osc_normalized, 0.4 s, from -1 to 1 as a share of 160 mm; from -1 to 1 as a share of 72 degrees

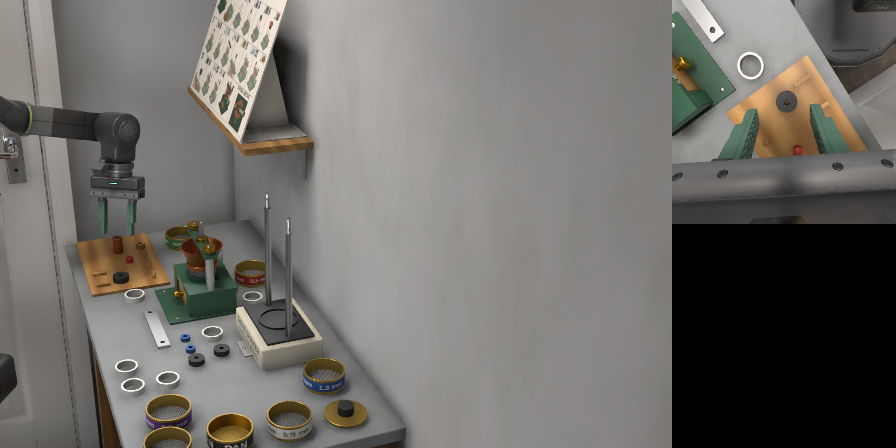R 368 -295 138, -26 -2 -97, -7 100 -1, 52. Base. Camera -1303 -1129 989, 89 18 -42, 21 -98 2

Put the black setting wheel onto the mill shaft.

[0.005, 0.008, -0.353, 0.000, 0.000, 0.000, 0.06, 0.000, 0.000, 0.000]
